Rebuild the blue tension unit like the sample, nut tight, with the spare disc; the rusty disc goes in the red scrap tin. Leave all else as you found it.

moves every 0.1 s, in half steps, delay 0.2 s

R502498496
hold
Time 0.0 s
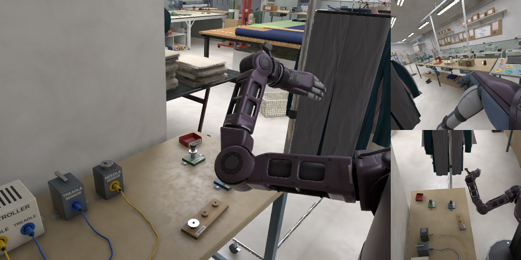C526 R581564460541559570590487458080t513490603i518589604m503590605r489590602l476588586e529589391

Ri501500500r500491501l500498501
Rm501500500r500464495l502480506
Ri502500500m502500500r502446473l505455497
Rr502455456l506448474
Rl504465460
hold
Rl500499486
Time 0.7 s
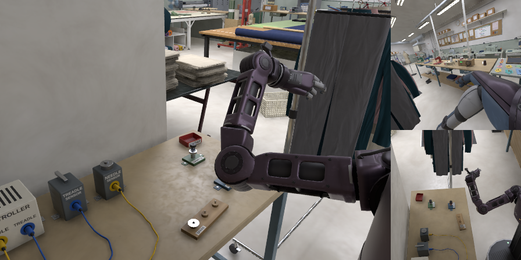C526 R581564460541559570590487458080t513490603i520589604m505590605r491534570l481536575e529589391

Rt500501500i500499500m500499500r500501495l500501495
R504490486502504495500t500512501i500485501m500488500
R511476470507508484500e508526501
R518460451511512472500t500515501i500487500m500488500r500500499e516544503
R522450437511516466500t500512500i500491500m500488500e525556509
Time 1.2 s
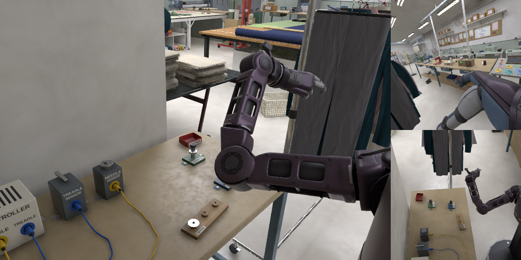C526 R581564459542558570589486457080t513492604i520585605m505587605r491534556l482533551e529590391

R518446431513520462500t500506500i500495500m500490500e529554513
R515444428513522462500t500505500i500496500m500495500e529550513
R512444426511524461500t500505500e529544513
R508444425511526461500t501514499i500494500m500496499r500500498l501500498e533540519
R501448426513528462500t500504500i500497500m500497500r500500499l501500500
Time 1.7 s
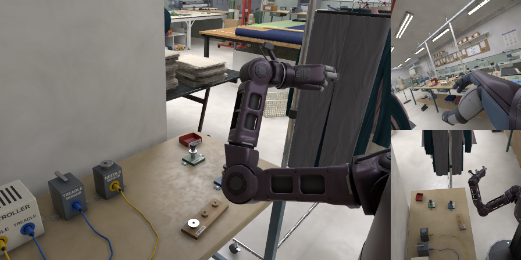C526 R586551445565536567576468443048t513508604i520569605m505569605r491534555l482533550e534602393

R494450425514530465500t500498500i500501500m500499500r500500501
R488452424514530465500i500503500r500500501l500500501
R484454425516532465500i500502500
R479458425515532467500
R475462425517534468500
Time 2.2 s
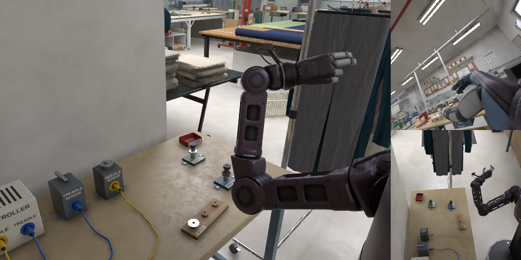C526 R587538426586506551548455425042t513513605i520568605m505568605r491534556l482533550e541610396

R469466427517534468500e539516531
R464470429519534469500e540512533
R459474431518534471500e538508533
R454478433520534472500e538504533
R451484438520534474500
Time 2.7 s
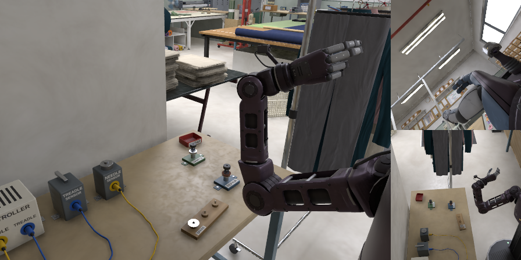C526 R580528407594476524512458410044t513511604i520568605m505568605r491534555l482533550e549614402

R448490441520536474500
R443496446522536475500
R441502447524534476500
R439508450526534477500
R439512450527534479500
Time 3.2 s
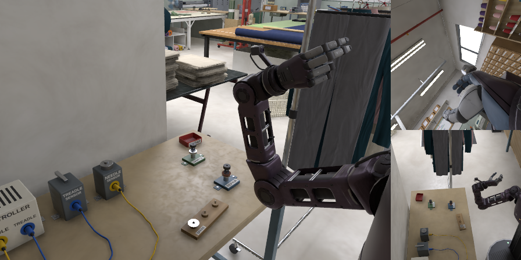C526 R567524391588454491477475406044t513511604i520568605m505568605r491534555l482533550e557614409

R440518453531532481500e536478536
R440524453534532483500e535474538
R443532457535532485500e533472535
R446536460534530487500
R449540462536526488500
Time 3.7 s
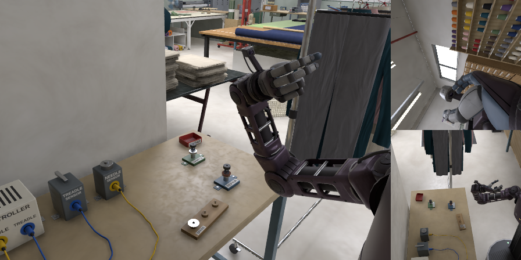C526 R551528378572446456450504413044t513511604i520568605m505568605r491534555l482533550e565610417

R453544463539526487500
R456548467541524488500e533460533
R460552471542524490500e538450537
R463554475542522490500e539446535
R464556477543522489500e534444531
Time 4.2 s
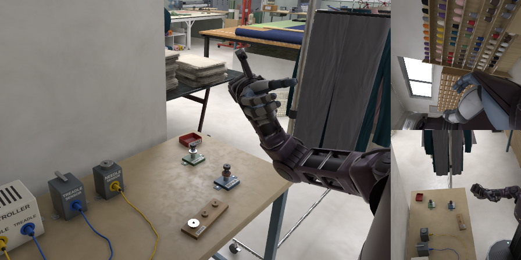C526 R538539368553458426434535433044t513511604i520568605m505568605r491534555l482533550e571603424

R467554481543520489500e530442527
R469558481543520489500e525442522
R470558484542520490500e518454515
R471560487542520490500e514452513
R471558491543520489500e508452510
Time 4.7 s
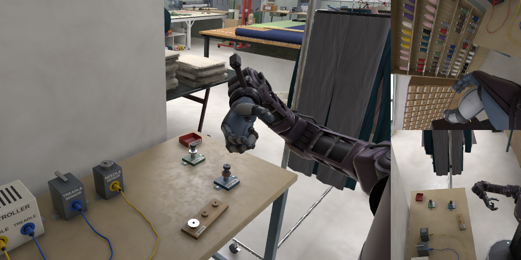C526 R528554363536485408429560462044t513511604i520568605m505568605r491534555l482533550e579590431

R470560493544520489500e507446510
R471560496544520491500e498450504
R472562498542520490500e497454503
R472560503542520490500e489456500
R474560504544520491500
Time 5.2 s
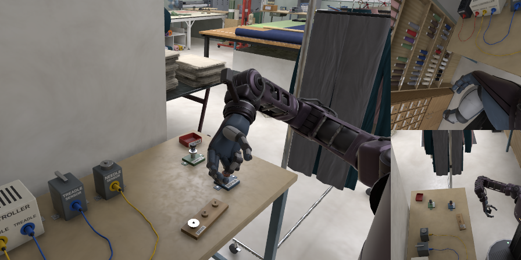C526 R520570361520517404432573499044t513511604i520568605m505568605r491534555l482533550e580578433

R473560505544520491500
R475562506542520490500e482440492
R474560508544518489500e478426490
R477556512544518491500e473428483
R477558512544518491500e463440479
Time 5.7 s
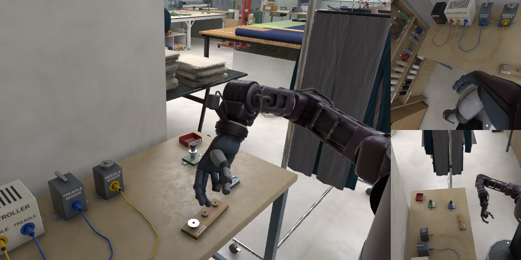C526 R512589364506552415442571540044t513511604i520568605m505568605r491534555l482533550e575563432

R478558514544520491500e460440473
R480554515544518491500e454438466
R482554516544518491500e447438456
R485554518544518491500e444436448
R486552520545518494500e443440441
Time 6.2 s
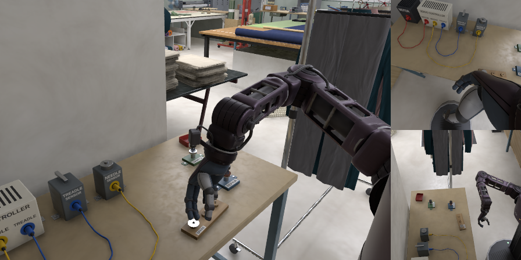C526 R507603368500577436455557569044t513511604i520568605m505568605r491534555l482533550e567551427

R488548521545518494500e440444433
R490548522545518494500e434450422
R492548523545518494500e432464418
R495546522544516496500e431476414
R496540518539514496500e439490422
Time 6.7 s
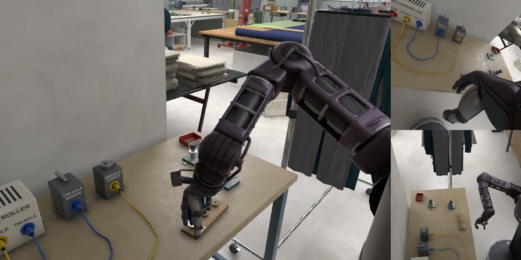C526 R504616375498595470470529591044t513511604i520568605m505568605r491534555l482533550e552537411

R497532512532510497500e451504438
R499522506521508498500
hold
hold
hold
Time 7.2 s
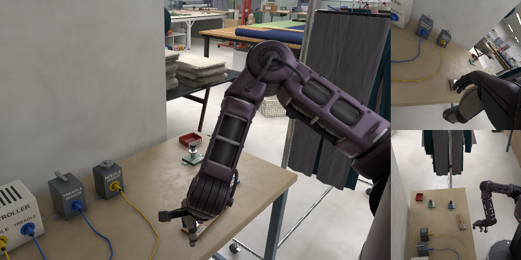C526 R502626380500600499481501598044t513511604i520568605m505568605r491534555l482533550e538535395

hold
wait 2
R500500496
R501500494
hold
hold
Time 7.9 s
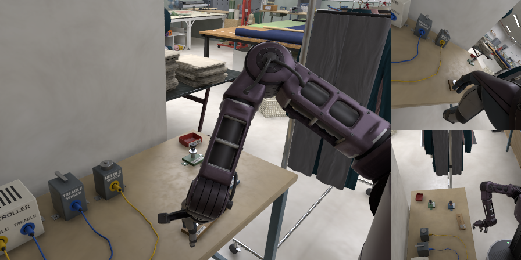C526 R503626380500600500482500598044t513511604i520568605m505568605r491534555l482533550e538536394

hold
hold
B502494498
B506485495
B510475492
B513466489
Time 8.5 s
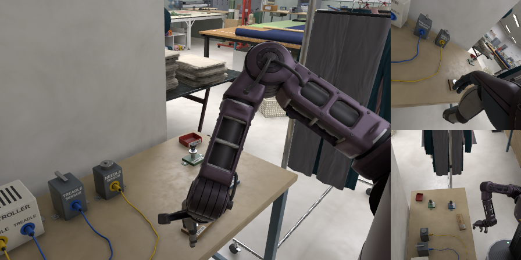C526 R503626381500600500482500598044t513511604i520568605m505568605r491534555l482533550e538536395

B516456486
B519448483
B521442481
B522438480
B523435479
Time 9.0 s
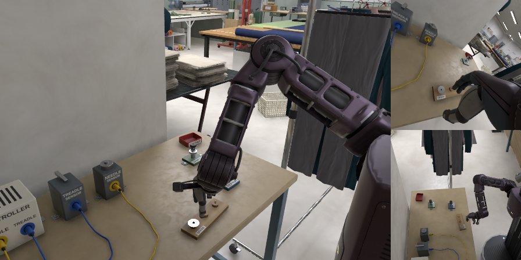C526 R510626407500600500487500599044t513511604i520568605m505568605r491534555l482533550e544536416

B524432478
B524434479
B523436480
B523439480
B520444482
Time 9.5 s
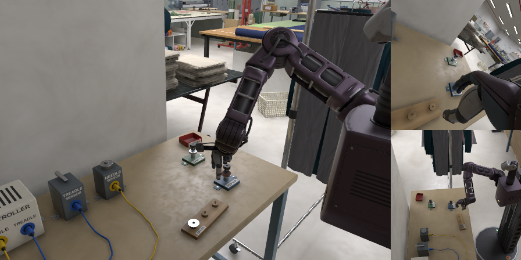C526 R525626453500600500495500600044t513511604i520568605m505568605r491534555l482533550e561536462

B518451484
B515459487
B512468489
B509477492
B505488496
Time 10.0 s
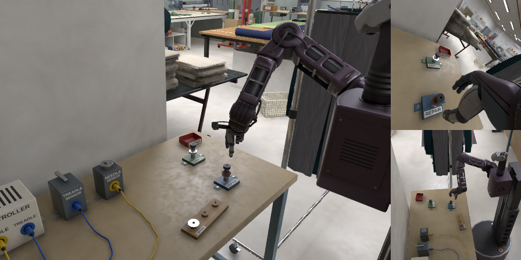C526 R536626480500600500500500600044t513511604i520568605m505568605r491534555l482533550e571536485

hold
hold
hold
hold
hold
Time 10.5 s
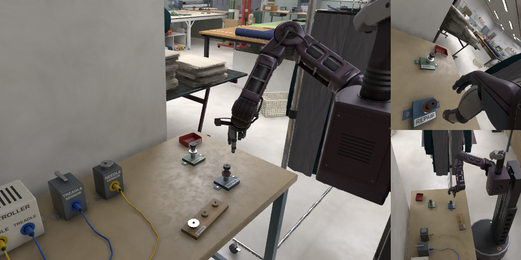C526 R537626484500600500501500600044t513511604i520568605m505568605r491534555l482533550e574536491

hold
hold
hold
R490524498500498500500
R482548500500496500500
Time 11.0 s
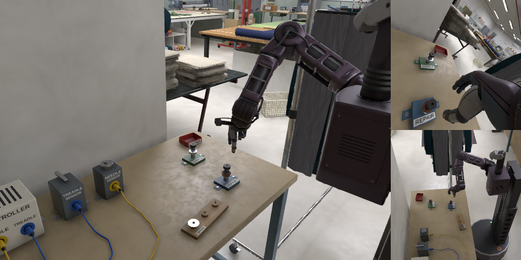C526 R538626485500600500501500600044t513511604i520568605m505568605r491534555l482533550e575536492

R484558500
R492550498
R499534498
R501520496
hold
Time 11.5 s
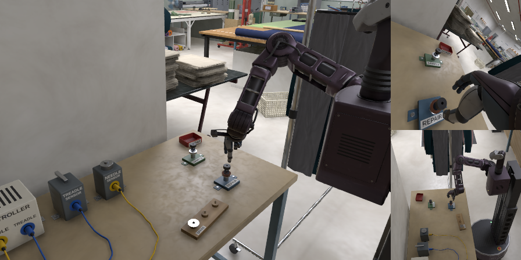C526 R535637485500600500499500600044t513511604i520568605m505568605r491534555l482533550e570543492

hold
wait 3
R496516499t500505500i500498500m500498500
R494534499t501519497i499491499m500491498r500500498l500500499
R495540497t500508500i500497500m500497500r500500499l501500500
R497532497t502522494i499488498m500489497r500500498l500500498
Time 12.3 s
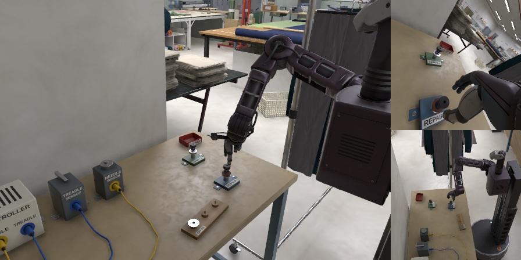C526 R535639485500600500499500600043t513512605i520568605m505568605r491534555l482533550e569546492

R499520498t499492501i501501500m500501501r500500501l500500501
R500512498
Rt499488502i501505501
Rt500494501
Rt500498500
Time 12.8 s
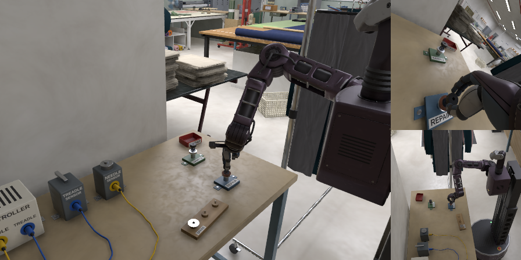C526 R534647484500600500499500600028t513520604i520561605m505561605r492534555l482533550e566552491

Rt500501500
Rt500501500
Rt500513500i500488500m500488500
R500500498
Rt500512500i500489500m500489500
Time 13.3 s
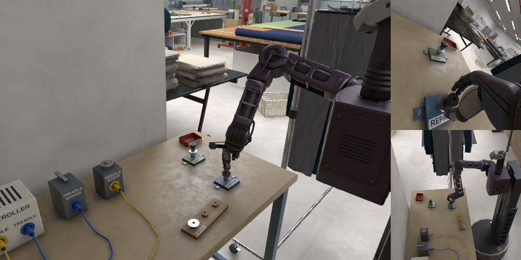C526 R534647485500600500499500600035t513515605i520563605m505563605r492534555l482533550e566553491

Rt501510497i499497499m500497498r500500499l500500499
Rt503526489i498491496m499490494r500500498l501500498
R500502498t505538479i497484492m499483490
Rt503530486i498487494m499487493r500500498l501500498
Rt503530485i498486494m500485493r500500498l501500498
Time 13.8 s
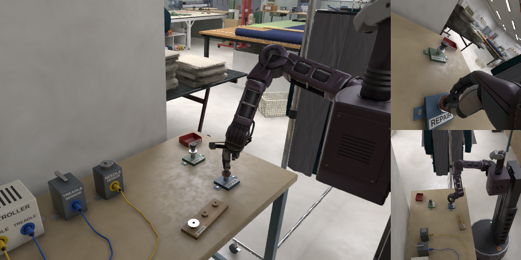C526 R534647485500600500499500600016t514525604i520554605m504555605r492534554l482533549e566553491

R502498500500480498500t503533482i498484494m500483492r500500498
R502498500500446498500t504537478i497482492m500482490r500500498l500500498e529506536
R502498500500416500500r500500498l500500498e554522566
R500498500500406502500t501537479i497481492m500483491r500500498e565520573
R500498500500402502500t497535480i498479492r500500498l500500498e571514566
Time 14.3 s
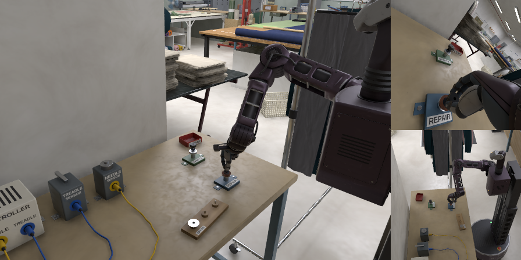C526 R534647484501600500477500597015t517526603i519555605m504553604r492534551l482533546e568553493

R499498498500402502500t493535480i499479491m502487493r500500498e584520569
R499496498500402500500e596534570
R499496498500402500500t488531482i499479491m502486493r500501498l500501499e604540566
R499498498500404502500t487529484i496483493m500486493e591534548
R498498500500404502500i495486495m500483492e576518534
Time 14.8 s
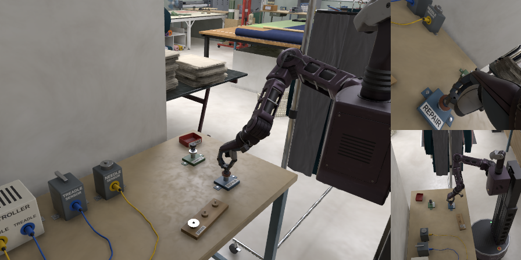C526 R534647485501600500412501548011t523529603i522553604m505553604r492534549l482533544e587559511

R497498503500426502500t492531483i495490496m502481490r500501499l500501499e543502516
R496498507500460502500t494530483i497489495
Ri498490496m500480490
Rt497530484r499501500
hold
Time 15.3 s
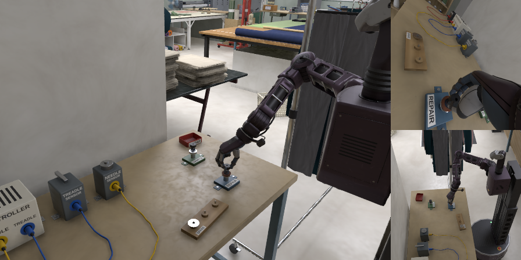C526 R535647483500600500400500490013t512527603i520549603m502556605r492535547l482535543e601563518

Rt498531483m506478488
hold
Rt499524489i498493497m505480489
R494498509t499509497i499498499m500493498e502502500
Rt500499500i500501500m495500500e509506504
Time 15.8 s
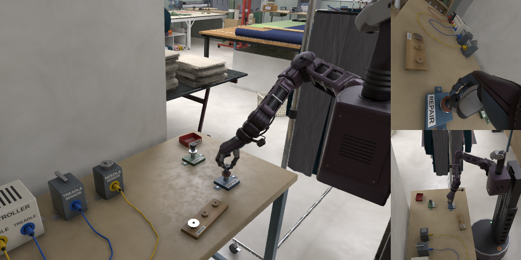C526 R535647483500600499400500490012t512527603i521549603m502556605r491536547l482535543e601563518

R496498507t500498500i500504501m492502500
R496498507502506499500t499496499i500505500m495504499
R497498505500538498500t498490500i500511501m500510500r500500501l500500502e517544508
R497500503500572500500t498490500i499512500m503506500r500498505l500499503
R502502500498594500500t499491501i498510501m505503501r500499504l501498505
